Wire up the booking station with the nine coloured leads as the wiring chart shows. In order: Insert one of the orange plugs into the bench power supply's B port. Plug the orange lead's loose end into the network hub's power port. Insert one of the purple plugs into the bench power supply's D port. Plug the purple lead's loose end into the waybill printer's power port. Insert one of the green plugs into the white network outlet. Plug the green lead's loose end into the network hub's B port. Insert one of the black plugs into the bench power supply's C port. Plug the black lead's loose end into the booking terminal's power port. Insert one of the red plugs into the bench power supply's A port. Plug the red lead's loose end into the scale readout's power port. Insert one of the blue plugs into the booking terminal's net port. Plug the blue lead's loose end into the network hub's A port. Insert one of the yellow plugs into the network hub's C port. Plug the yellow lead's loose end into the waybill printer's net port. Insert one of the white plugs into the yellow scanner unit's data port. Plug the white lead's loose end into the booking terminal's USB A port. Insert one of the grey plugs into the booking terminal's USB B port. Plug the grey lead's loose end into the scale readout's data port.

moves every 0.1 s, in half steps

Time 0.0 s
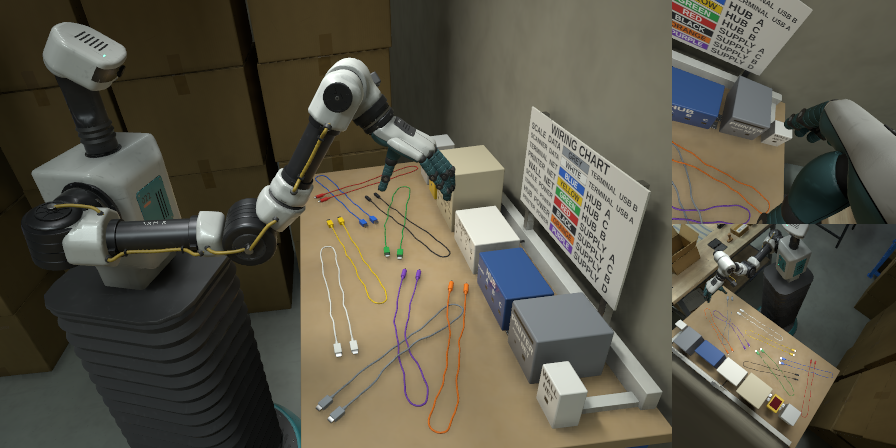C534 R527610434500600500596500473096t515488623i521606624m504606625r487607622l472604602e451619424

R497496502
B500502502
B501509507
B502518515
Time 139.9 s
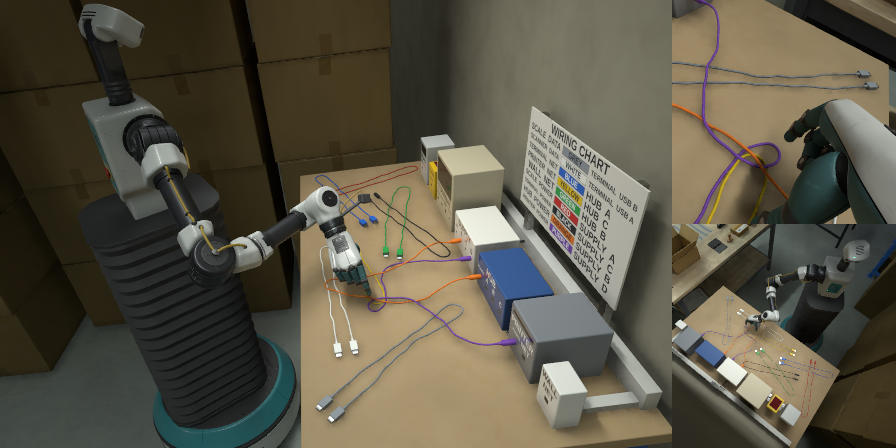C534 R500697478528596504517500401053t515498624i515589625m506543575r490541566l478539560e416658457

R521496552492462529500t500512500i500488500
R524496555489458532500t500513500i500488500
R523498558485458532500t500513500i500488500
R523498561484456531500t500511500i500489500
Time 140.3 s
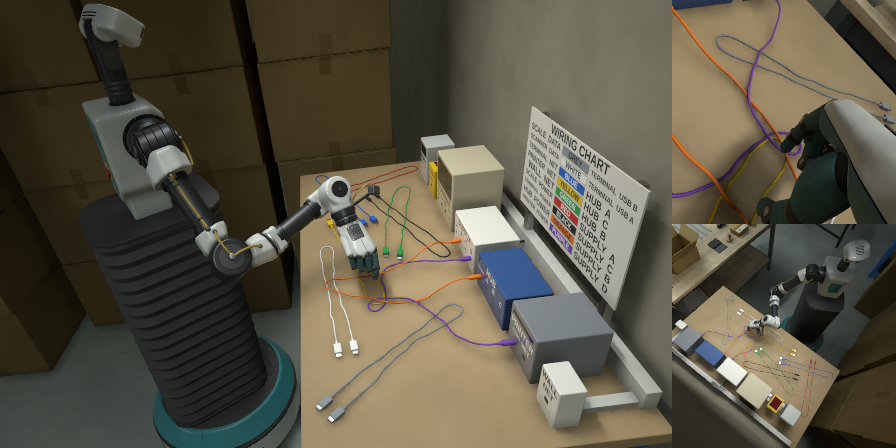C534 R504697489505600503543500410030t515514624i515575625m506543575r490541566l478539560e421670475

R521498562480456529500t500509500i500495500
R522498559478456527500t500505500
R520498561477458526500t501505499i501491498m500500499r500500499l501500499
R518498562476458524500t500503500i500498500m500501500r500499500l501500500
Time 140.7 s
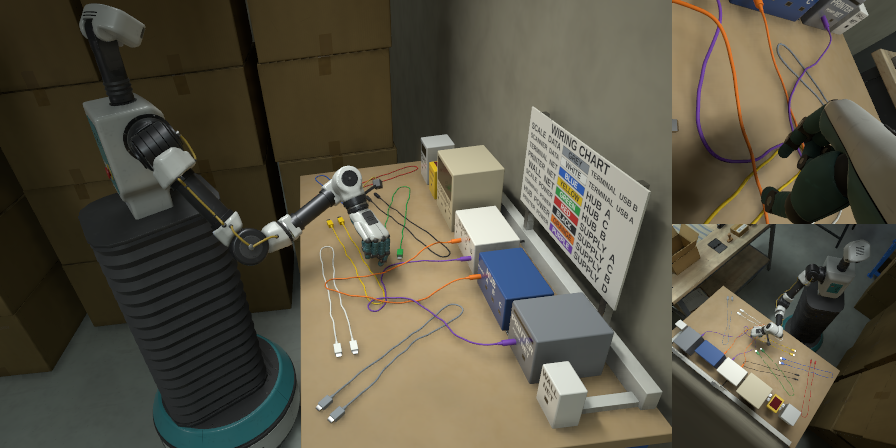C534 R509697500486598487568500427018t515523624i515569625m506543574r490541566l479539559e427675497

R516498562473456521500t500506499i500493499m500500499
R517500560472456520500t501517496i502485496m500500497r500500498l500500498
R516500559471456518500t500504499i500497499m501500500r500501500l500499500
R516500562468458515500t500496501i499507501m500500501r500500501l500500501
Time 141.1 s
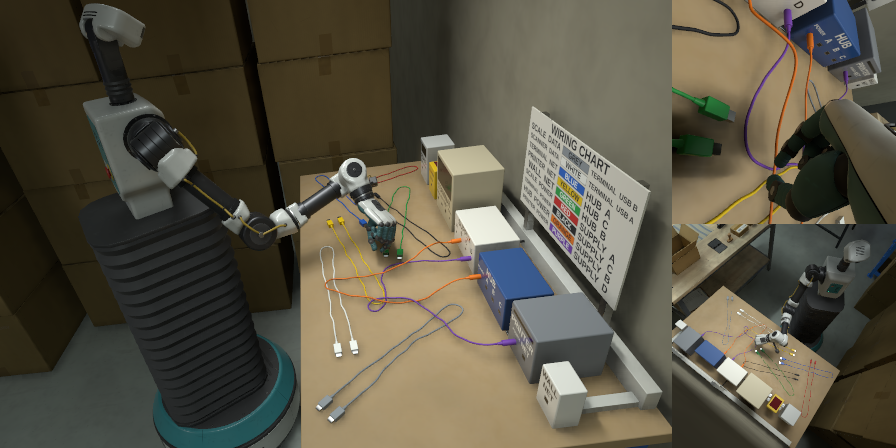C534 R512697512479591463587500451000t516535622i517556623m506543572r490540564l479539558e429675515

R513500561467458513500i498512503m500500502
R513500561467458510500
R511500555469460509500
R510500548472464504500
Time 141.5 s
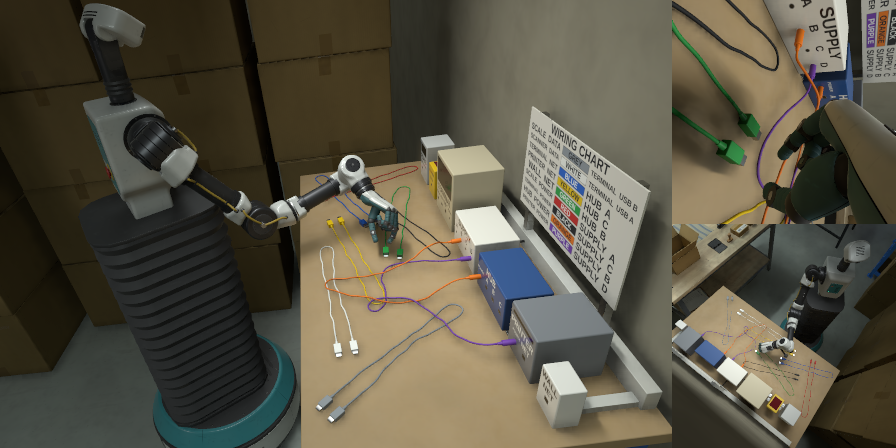C534 R516697523486578439598500478014t515526624i515568626m506543574r490540566l479539560e427675528

R507498538478472502500
R504498528484480500500
R501498514493488501500
R498498504497496500500
